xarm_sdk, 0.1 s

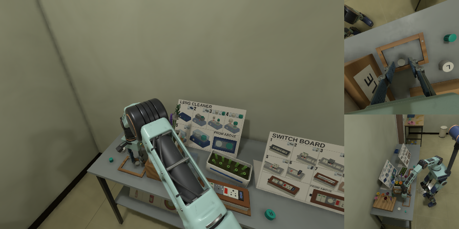R 596 248 820, 0 0 -100, 49 87 0, 47. Base. Camera 7 123 1536, 81 -11 -57, -14 -99 0
arm.set_servo_cartesian([596.0, 248.3, 820.1, 180.0, 0.0, 150.8])
arm.set_gripper_position(291)
base.move(0.0, 0.0, 0.0)

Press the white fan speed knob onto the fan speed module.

arm.set_servo_cartesian([595.8, 248.3, 809.1, 179.8, -0.1, 150.6])
base.move(-0.1, -0.1, 0.0)
